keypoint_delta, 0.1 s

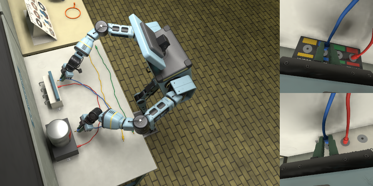R -379 1674 1009, -50 83 -23, 40 -2 -92, 13. L -202 1673 611, -53 82 -22, 40 1 -92, 13. Base. Camera 1725, 11 87 48, 99 -13 0

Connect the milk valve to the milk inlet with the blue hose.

R492498497507502489496502512 L493498497494500513505500489 B500500500
